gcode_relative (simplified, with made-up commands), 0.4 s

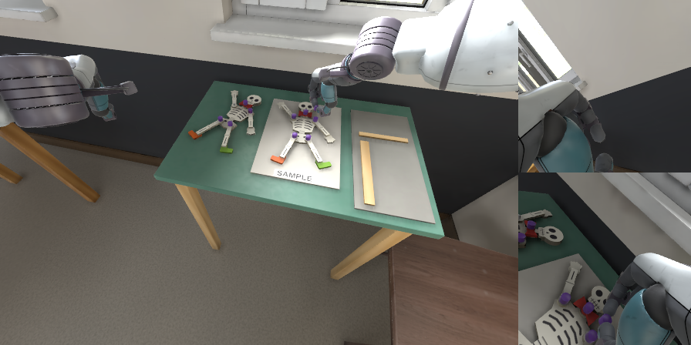R 802 -169 49, -1 0 -100, 97 24 -1, 1, tips 24 43 133, 27 74 135, 9 55 81. L 688 381 149, 36 22 -91, -78 -45 -42, 8, tips 25 -38 133, 26 -79 136, 9 -54 93. Base. Camera 252 1 473, 59 1 -81, 2 -100 0

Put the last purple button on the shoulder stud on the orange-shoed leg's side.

T1 G91 G1 X21.8 Y88.1 Z0.4 A0.1 B0.2 C-9.8 S0.6
T2 G91 G1 X0.0 Y0.0 Z0.0 A0.0 B0.0 C0.0 S8.7
